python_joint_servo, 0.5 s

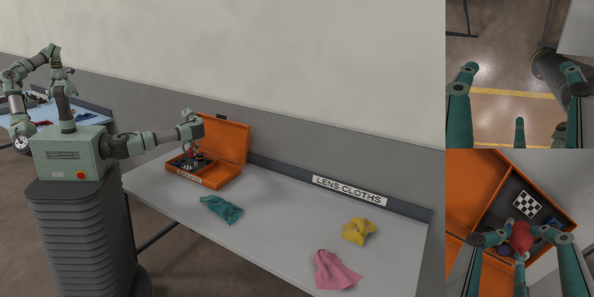R joints 102 69 -104 89 -119 105 104, 471 -487 144, -1 0 -100, 47 88 0, 36, tips 0 -23 146, 24 14 146, -23 13 146. L joints 142 29 -118 65 -104 140 -112, 493 251 494, 0 0 -100, 0 -100 0, 142, tips 0 82 147, 71 -41 147, -71 -41 147. Torso joints 368. Base. Camera -1206 -702 966, 90 1 -43, 1 -100 1
right.servo_j([1.776, 1.206, -1.822, 1.549, -2.075, 1.834, 1.812])
right.gripper.move(0.036)
right.move_thumb(0.000, -0.023, 0.146)
right.move_index(0.024, 0.014, 0.146)
right.move_middle(-0.023, 0.013, 0.146)
left.servo_j([2.471, 0.504, -2.057, 1.143, -1.815, 2.440, -1.948])
left.gripper.move(0.142)
left.move_thumb(0.000, 0.082, 0.147)
left.move_index(0.071, -0.041, 0.147)
left.move_middle(-0.071, -0.041, 0.147)
torso.move(0.368)
base.move(0.000, 0.000, 0.000)

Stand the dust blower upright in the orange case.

right.servo_j([1.676, 0.950, -1.759, 1.298, -2.042, 1.785, 1.985])
right.gripper.move(0.021)
right.move_thumb(0.000, -0.012, 0.141)
right.move_index(0.008, 0.005, 0.139)
right.move_middle(-0.009, 0.005, 0.140)
left.servo_j([2.473, 0.505, -2.056, 1.147, -1.815, 2.440, -1.944])
